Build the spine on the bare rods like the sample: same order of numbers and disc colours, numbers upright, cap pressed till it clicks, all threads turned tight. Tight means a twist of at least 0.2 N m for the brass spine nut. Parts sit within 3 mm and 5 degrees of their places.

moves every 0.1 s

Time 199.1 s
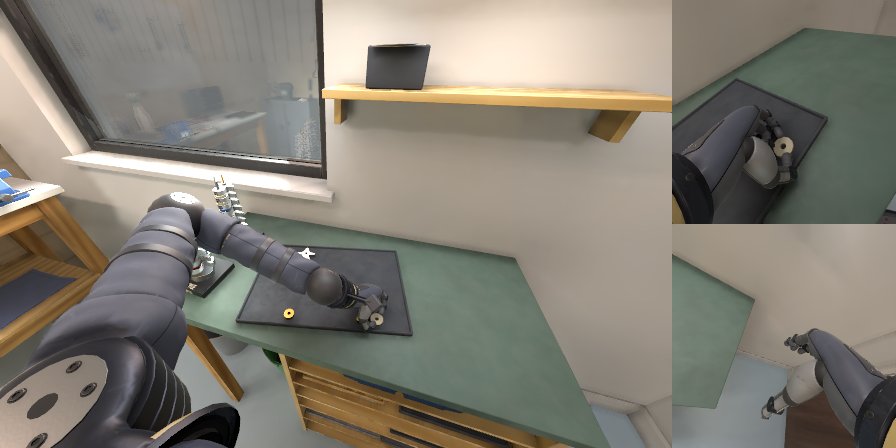C536 R636571280500600500551500586096t515488623i521606624m504606625r487607622l472604602e618517179 L527639327530593477439500421015t517475607i517434608m507457568r490460560l479461554e424564335 E530536

L500478501t500494497i501508497m500500497l500499498
L497471503500498500500t500497498i501506498m500500497l500499498
L492469506500495500500t500498498i501505498m500499498r499499499l500499499
L485464512500491500500r499498500
L477458520500486500500m500499500l500500501
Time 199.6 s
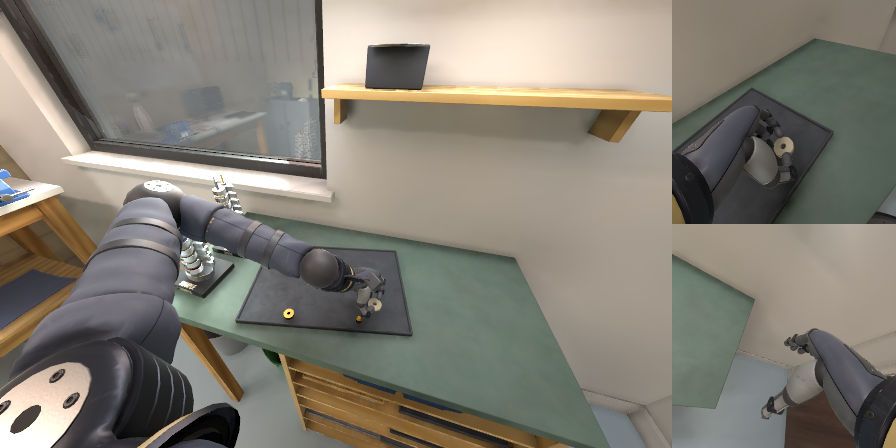C536 R636571280500600500551500586096t515488623i521606624m504606625r487607622l472604602e618517178 L524626329531593479443500418015t517475607i517434608m507456564r490459557l478459552e418556332 E530536

L469456526500482500500i501506498m500500501e469480481
L464456528500480500500t500497498i501507497e468485478
L461458529500478501500t499496498m500500499r500499499l500499499
L459460530500477501500i501508496
L458461531500477501500t500494498i502509496m500499499
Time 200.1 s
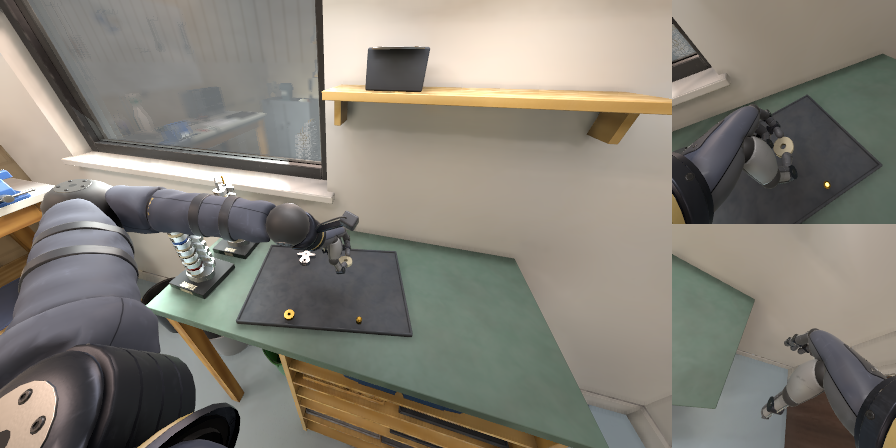C536 R636572280500600500551500586096t515488623i521606624m504606625r487607622l472604602e618517178 L504601346537593493481500402015t517475607i517434608m507456564r490457557l478458552e400551320 E530536

L457462532500476501500t500494497i502510496r500500499
L456463532500476501500
L455464532500476501500m500500499
L454466532500475500500
L453468533500475500500
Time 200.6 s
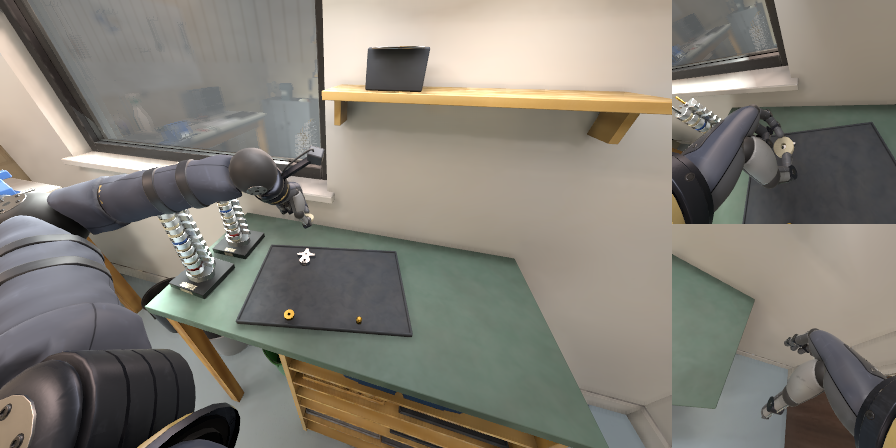C536 R636572280500600500551500586096t515488623i521606624m504606625r487607622l472604602e618517178 L480581363536593509525500403015t517475607i518434608m507455563r490457556l478458551e392552312 E530536

L451471533500475501500
L449474532501474501500
L447480531501474501500
L445485531501475500500
L443490531501475500500
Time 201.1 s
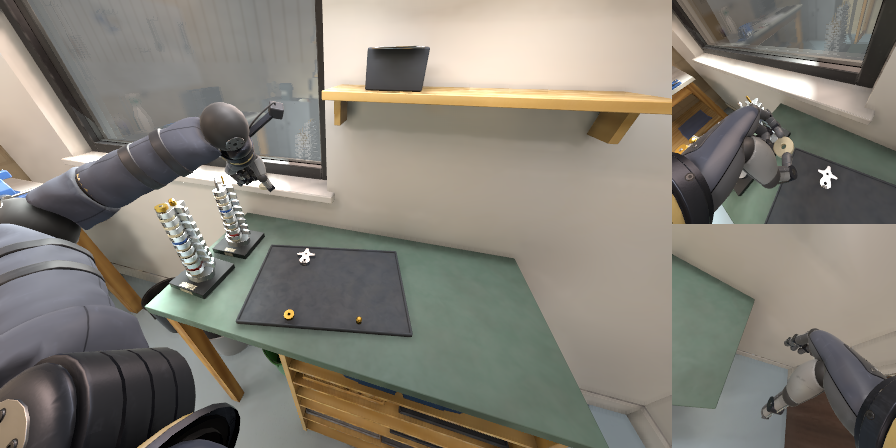C536 R636572280500600500551500586096t515488623i521606624m504606625r487607622l472604602e618517178 L451568380528593525566500425015t517475607i518434608m507455562r490457556l478458551e390552310 E530536

L441496529500475501500
L441501528500475501500e499500497
L442503527501476500500e499498498
L448503524501479501500
L456504520500482501500
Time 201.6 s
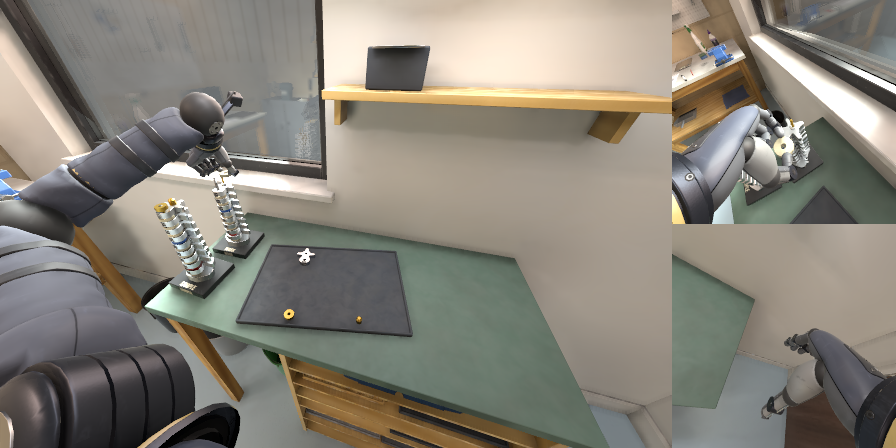C536 R636572280500600500551500586096t515488623i521606624m504606625r487607622l472604602e618517178 L423568394517593534590499457015t517475607i518434608m507455562r490457556l478458551e389552309 E530536

L468504515500487501500
L479502510501491501500
L489501505t500495497i501508496
L496500502t500497498i501506497
L499499501500499501500t500498498i501505498m500500501
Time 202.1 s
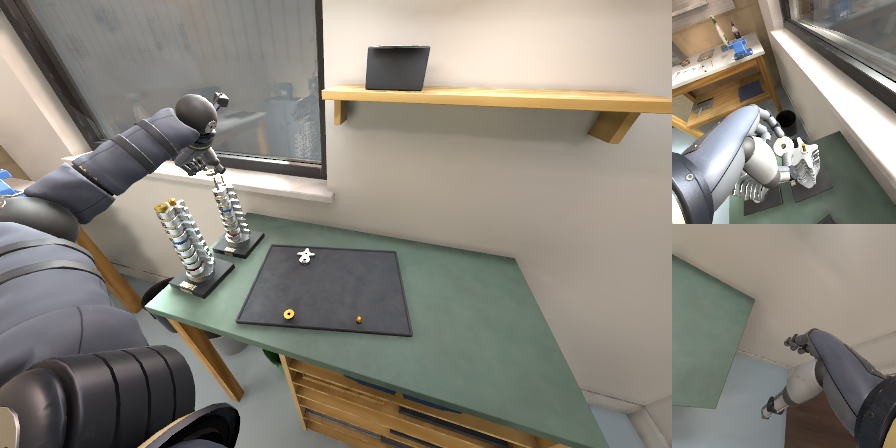C536 R636572280500600500551500586096t515488623i521606624m504606625r487607622l472604602e618517178 L409569400510593536596500473015t517475607i518434608m507455562r490457556l478458551e390552310 E530536

Lm500500502r500500501
L500500500500500500500l501501501
hold
hold
hold
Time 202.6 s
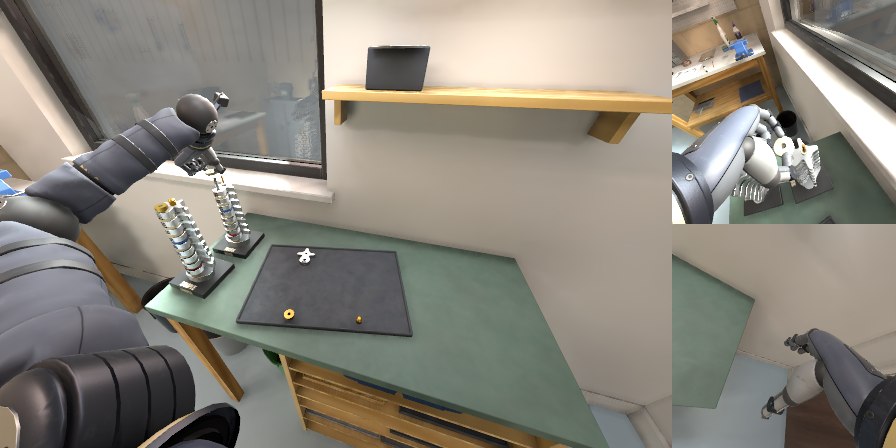C536 R636572280500600500551500586096t515488623i521606624m504606625r487607622l472604602e618517178 L409569400510593536597500474015t517475607i518434608m507455564r490457557l478459552e390552310 E530536

L502504501499500501500
L503509501498500502500
L502511501
L501511500
L500514500
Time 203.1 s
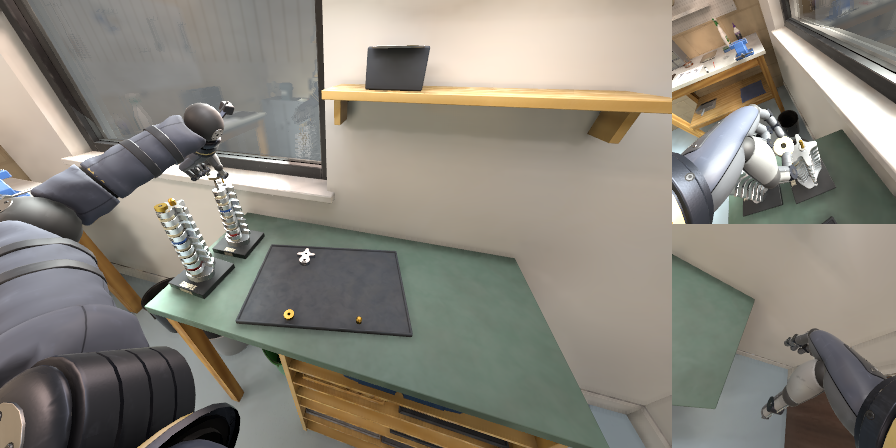C536 R636572280500600500551500586096t515488623i521606624m504606625r487607622l472604602e618517178 L410574400508594535597501474015t517474607i518434608m507455564r490457557l478459552e390552310 E530536

L500518500
L500519500
L500516500t500499499i500504498
L500510499i500501500
L500504499t500501500i500499500
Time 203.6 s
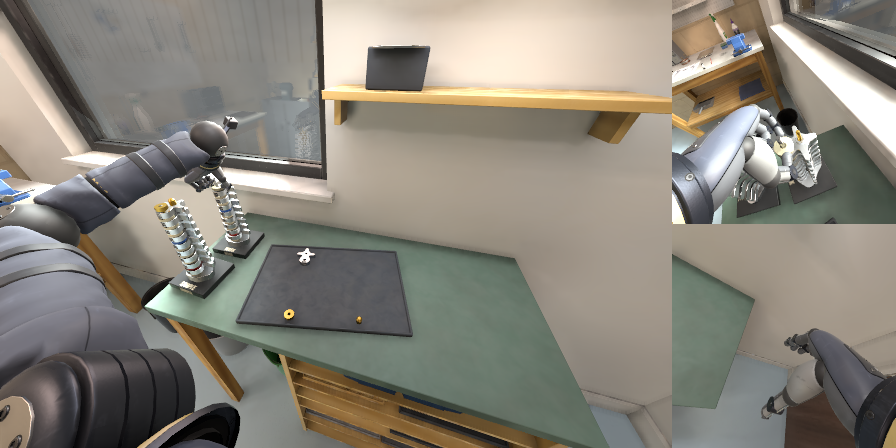C536 R636572280500600500551500586096t515488623i521606624m504606625r487607622l472604602e618517178 L410582400508594534597501474015t518475607i518434608m507455564r490457557l478459552e389554309 E530536

L500501500t499502500i500498500
Lt499504500i500496500
Lt499506500i499492499m500501504r500502503l500501502
Lm500500506r500502504
Lm500500506r500500504l500501505
